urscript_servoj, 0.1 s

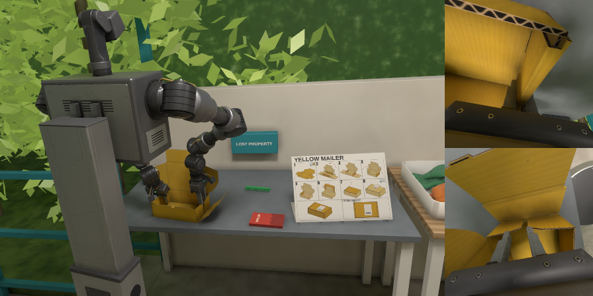R joints 65 11 -115 84 -54 -30 70, 462 -103 860, 17 0 -99, -99 -1 -17, 32. L joints 51 19 -108 83 -31 -53 133, 481 129 816, 45 0 -89, 0 100 0, 10. Torso joints 946. Base. Camera -863 -779 1624, 87 36 -33, 36 -93 -8
servoj([1.1424, 0.2007, -2.0032, 1.4656, -0.9485, -0.5246, 1.2213]) # right
rq_move(180) # right
servoj([0.8945, 0.3396, -1.8776, 1.4490, -0.5344, -0.9321, 2.3200]) # left
rq_move(233) # left
set_torso([0.946])
set_base([0.000, 0.000, 0.0000])

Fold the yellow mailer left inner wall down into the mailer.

servoj([1.1258, 0.1994, -2.0145, 1.4439, -0.9177, -0.5355, 1.1981]) # right
rq_move(176) # right
servoj([0.8813, 0.3214, -1.8937, 1.3958, -0.4961, -0.9071, 2.2991]) # left
rq_move(236) # left
set_torso([0.944])
set_base([0.000, 0.000, -0.0001])
